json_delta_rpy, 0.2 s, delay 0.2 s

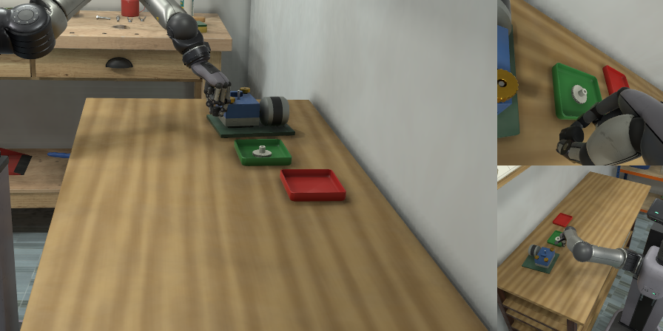R 21 -588 78, -1 1 -100, -60 -80 0, 6, tips 14 27 105, 13 53 105, 5 38 53, -9 36 47. Base. Camera -1640 -605 549, 94 -4 -34, -2 -100 4

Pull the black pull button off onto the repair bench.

{"arm": {"position": {"x": 0.2, "y": 0.8, "z": -20.9}, "rotation": {"roll": 0.1, "pitch": -0.3, "yaw": -0.3}, "grip": 0.00}}
